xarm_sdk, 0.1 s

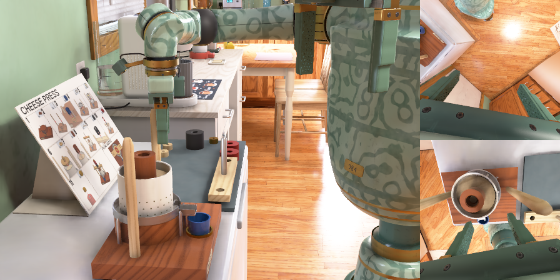R 506 -158 1071, 1 0 -100, -36 -93 0, 64. L 450 325 1269, 0 0 -100, -9 100 0, 110. Base. Camera 809 797 1375, -37 -88 -31, -92 39 -1
right.set_servo_cartesian([506.0, -157.8, 1071.1, -179.7, -0.4, -20.9])
right.set_gripper_position(498)
left.set_servo_cartesian([450.1, 325.2, 1268.9, -179.9, 0.0, -174.7])
left.set_gripper_position(850)
base.move(0.0, 0.0, 0.0)

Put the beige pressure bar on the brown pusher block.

right.set_servo_cartesian([459.5, -182.4, 1063.7, -180.0, 0.1, -20.9])
left.set_servo_cartesian([450.0, 324.6, 1269.1, -179.9, 0.1, -174.7])
